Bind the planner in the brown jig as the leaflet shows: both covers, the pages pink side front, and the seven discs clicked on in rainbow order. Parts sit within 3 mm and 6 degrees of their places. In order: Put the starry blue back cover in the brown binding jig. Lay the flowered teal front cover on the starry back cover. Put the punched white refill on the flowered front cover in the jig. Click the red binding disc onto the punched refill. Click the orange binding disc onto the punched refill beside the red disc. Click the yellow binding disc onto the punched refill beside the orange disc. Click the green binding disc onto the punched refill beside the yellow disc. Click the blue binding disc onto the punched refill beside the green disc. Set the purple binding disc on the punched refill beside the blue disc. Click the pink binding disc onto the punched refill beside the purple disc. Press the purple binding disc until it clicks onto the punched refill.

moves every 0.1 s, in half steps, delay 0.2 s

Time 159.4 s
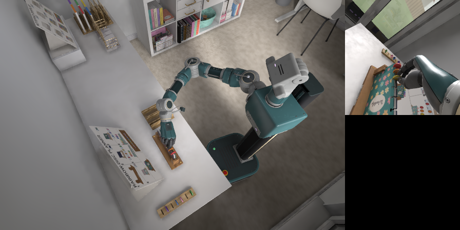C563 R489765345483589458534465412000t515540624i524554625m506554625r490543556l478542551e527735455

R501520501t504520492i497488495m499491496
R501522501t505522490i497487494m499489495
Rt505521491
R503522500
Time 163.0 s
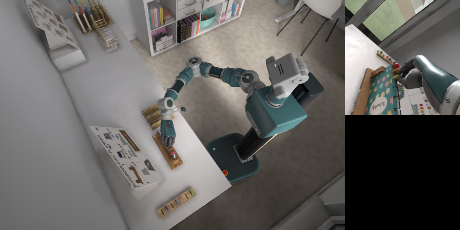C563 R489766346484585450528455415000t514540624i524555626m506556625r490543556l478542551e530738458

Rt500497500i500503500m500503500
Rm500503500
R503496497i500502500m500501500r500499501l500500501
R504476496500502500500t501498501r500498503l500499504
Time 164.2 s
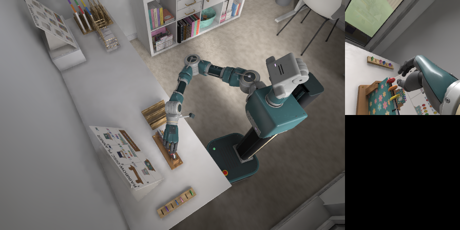C563 R495759334487588453499453412013t515533624i524561626m507561625r490541564l478540558e526730455

R534504436498538474500r500499501l500499501e490570439
R534508431497542473500
R534518431497542473500
R534526436497540476500
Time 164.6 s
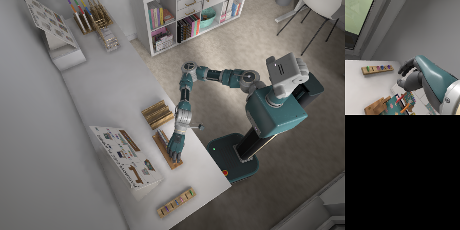C563 R502758321492589455469455416013t515533624i524561626m507561625r490541566l478540559e522737445

R531538442498538477500l501500500
R529548446498534477500
R529562446499532479500
R528574447498532480500
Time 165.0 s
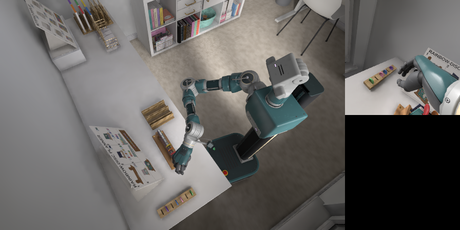C563 R509764308497589455438463430013t515533624i524561626m507561625r490540566l478539559e522752427

R528576450499530482500e538556438
R524574456501526483500e535546446
R518564470500518489500e531536466
R511554485500510494500e523526487
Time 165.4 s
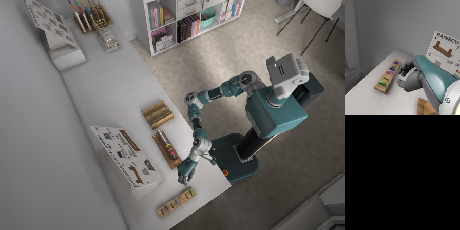C563 R515779297501589455419474448013t515533624i524561626m507561625r490540566l479539559e529765412

R503532494499504499500
R503514497
hold
hold
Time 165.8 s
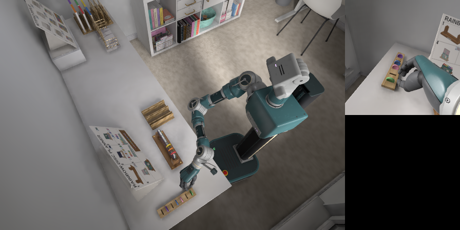C563 R517791292502589455413479455013t515533624i524561626m507561625r490540566l479539559e534771407

hold
R513502482
R521508467
R518520472
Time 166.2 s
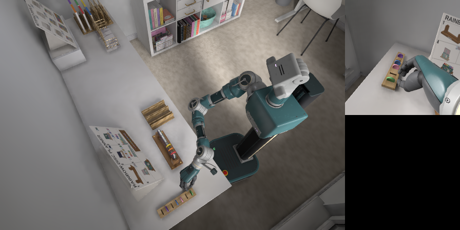C563 R517791292502589454413479455013t515533624i524561626m507561625r490540566l479539559e534771407

R508526488t500502500i500496499m500497500
R503522497t500504500i500493499m500495500
R503512500i500494500m500495500
Rt500504500i500495500m500494500
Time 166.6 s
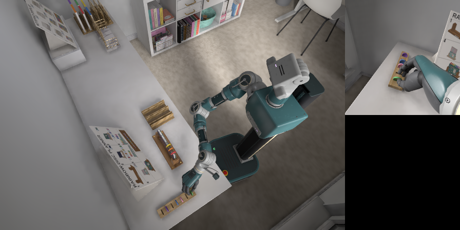C563 R520795287502589455413479455012t515533624i524560626m507560625r490540566l479539559e537773403

Rt500504500i500495500m500494500
Rt500502499i499498499m500499499
Rt501509497i498496498m499497497r500501498l500500499
Rt502515494i498494497m499495496r500500497l500500497
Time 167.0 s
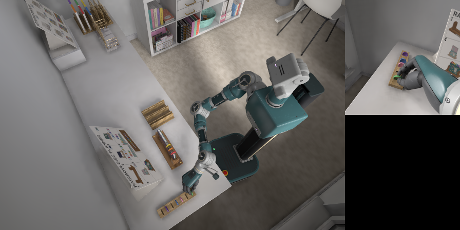C563 R520796287502589454413479455002t515536625i524553626m507554626r490540566l479539559e537774403

Rt502516494i498493497m499493497r500500497
R501486499t502516494i498492497r500500497l501501497
R503460500500498500500m500493497r500500497
R498442510501492504500r500500497l501501498e470470509
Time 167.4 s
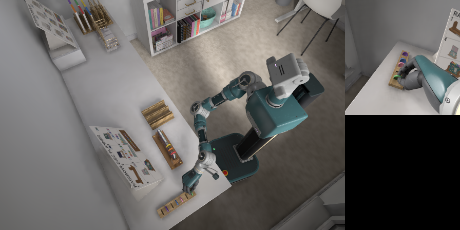C563 R520796288502589455413479455000t515539624i523554625m506554625r490540563l479539557e537774403

R486440526502480509500r500500497l500500498
R477442543504470510500
R471438554505462512500i499492497r500501497l500500498
R471436560505458514500
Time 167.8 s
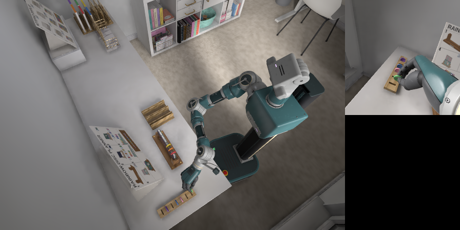C563 R518785291503590456419476447000t515538624i523553625m507554625r490540559l479540554e532768406

R469436561504456516500
R468438562506454516500t501515494r500501499l500501499
R465434565506450516500
R463434569505448517500
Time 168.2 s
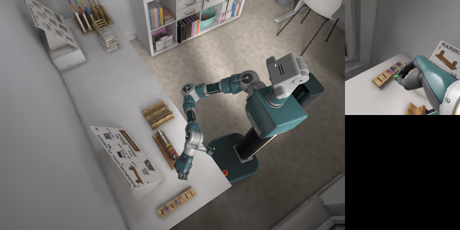C563 R511771304506591460442470424000t515538624i524553625m507554625r490541557l479540552e523754422

R463436569505450517500r499501499
R465444568505452517500
R468454562506452516500
R469466558505454514500
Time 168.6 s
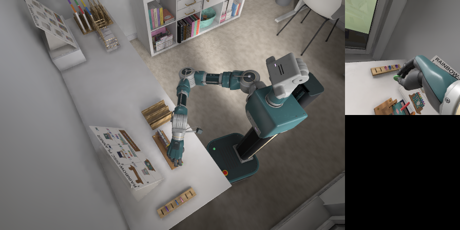C563 R503758320507594466478468408000t515538624i524553625m507554625r490542556l478541551e519736437

R471474554504456513500
R474488551504460513500
R475498547504464513500
R475508550505464512500
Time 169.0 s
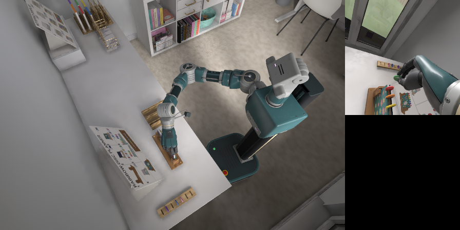C563 R496751332506595470512470405000t515538624i524553625m507554625r490542556l478541551e519731441

R474516554505460514500
R474522551505462514500
R477524543505468512500
R485530530504478507500
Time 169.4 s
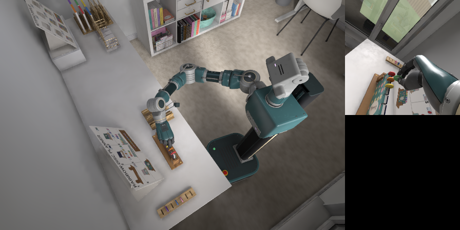C563 R490753344504596474541475412000t515538624i524553625m507554625r490542556l478541551e519732441

R494534514503488506500e500502500
R500530503e500504500
R501514499501498501500
hold
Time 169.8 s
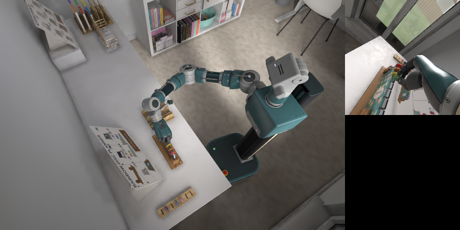C563 R486760350502597476554479418000t515538624i524553625m507554625r490542556l478541551e519733441

R503500500
R503500500
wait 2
R503502500494510500500
R504506502490520498500
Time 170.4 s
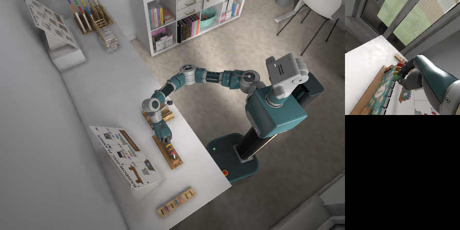C563 R486761350502597477554479419000t515538624i524553625m507554625r490542556l478541551e519733441

R504506504489524500500
R503506503489522500500
R503510500494514500500
R501512499
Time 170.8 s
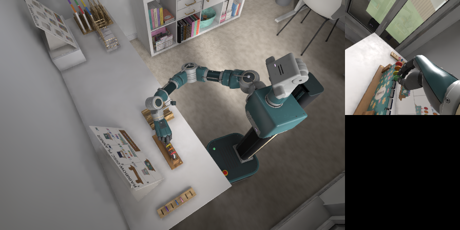C563 R486762350499595470543473413000t515538624i524553625m507554625r490542556l478541551e522736446

R501510499
R501506499
hold
hold
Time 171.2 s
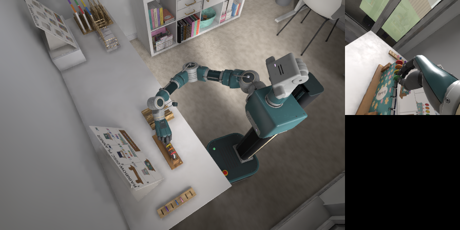C563 R486765350498595469539472412000t515538624i524553625m507554625r490542556l478541551e524737448

R503504500499500501500t502518493i498491496m499491495r500501500
R503510500497500503500t503521492i497490496m499490495
R503514503t503522491
R504514502
R503518500i498489495m498489494
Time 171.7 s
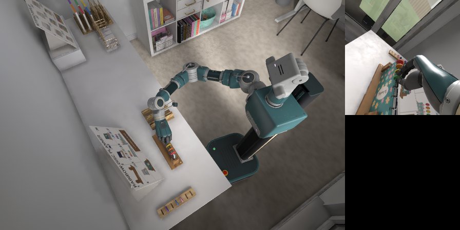C563 R486766351497595468539471413000t515539624i524553625m507554625r490543556l478541551e524738449

R503520500
hold
hold
R501508499t503519492i497491496m498490495
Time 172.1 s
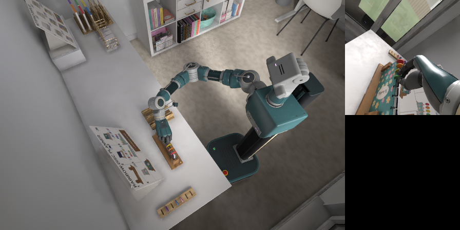C563 R486766351496594467539471413000t515539623i524553625m507554625r490543556l478541551e525739449

R502496496t503517493
R502490496t503516494i497491497m499491496
R504486499i498491497
R506488500t502515494m500492496
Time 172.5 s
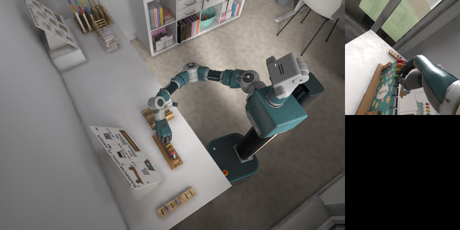C563 R486766351497595467539471413000t515539623i524553625m506554625r490543556l478541551e525739449

R504494499
hold
Ri498493497
hold
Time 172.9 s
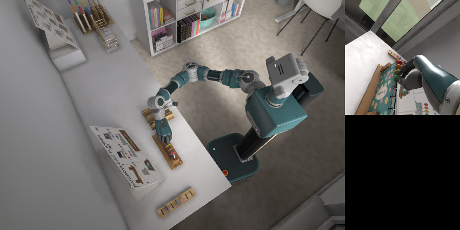C563 R486764351497595468539471413000t515539624i524553625m506554625r490543556l478541551e524738449

hold
R503492500t502515495
R503486500
R501486499
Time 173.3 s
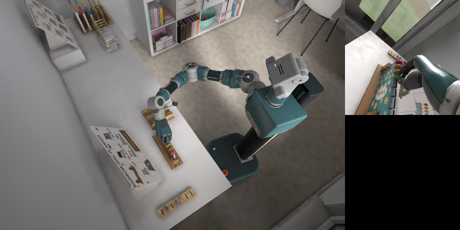C563 R486764351497595468539471413000t515539624i524553625m506554625r490543556l478541551e524738449

hold
hold
R504498499
hold
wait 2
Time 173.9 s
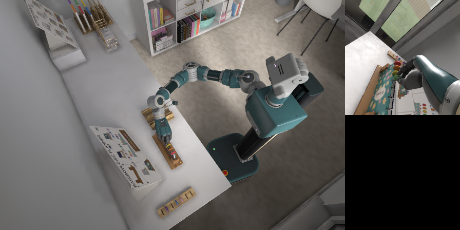C563 R486762351497595468539471413000t515539624i524553625m506554625r490543556l478541551e524737449

R503502497502500509500e500494503
R503506494505500514500
R504510496502500511500
R503512497
R501510499
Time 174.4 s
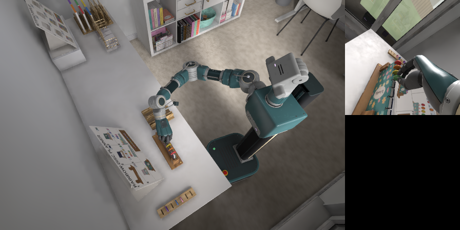C563 R486763350492595469541475412000t515539624i524553625m506554625r490543556l478541551e524736449

R501506499
hold
hold
Ri497492497m499493497
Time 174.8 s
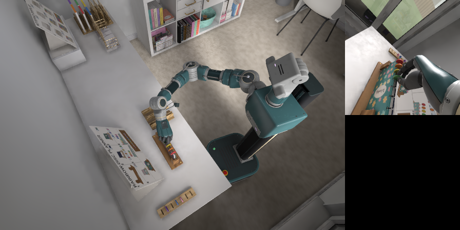C563 R486765350490595469541476412000t515539624i524553625m506554625r490543556l478541551e525737450

hold
Rt502518493i497491496m499492496
R501504499501500499500t502521491i498489495m500490495
R503510500502500496500t503521491i498488495
